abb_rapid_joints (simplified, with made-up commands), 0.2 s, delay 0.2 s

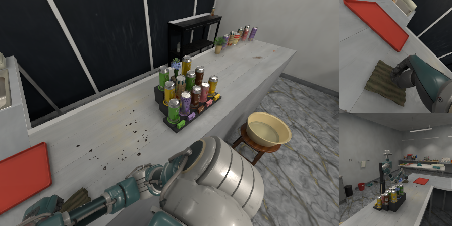R joints 28 1 -57 112 -13 -115 66, 434 87 55, 0 0 -100, 96 -28 0, 0, tips 16 42 123, 24 50 125, 6 49 125, -10 41 60, -21 40 55. Torso joints 780. Base. Head -60 47. Camera 92 -72 601, 34 -59 -74, -87 -50 0
MoveAbsJ [27.8,0.8,-57.2,112.4,-12.9,-114.8,65.7], v10, fine, tool0;
g_MoveTo 0.0;
Set_thumb [15.7,41.7,123.2];
Set_index [23.8,50.4,125.5];
Set_middle [5.8,49.4,124.9];
Set_ring [-9.8,41.4,60.0];
Set_little [-21.2,40.1,54.5];
Set_torso [780.3];
Set_base [0.0,0.0,0.0];
Set_head [-60.0,47.2];

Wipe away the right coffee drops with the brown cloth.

g_MoveTo 0.2;
Set_thumb [16.3,42.7,122.3];
Set_index [23.4,48.7,125.1];
Set_middle [5.8,49.6,124.5];
Set_ring [-9.9,41.5,59.3];
Set_little [-21.1,40.3,54.0];
Set_base [-0.3,-1.3,-0.6];
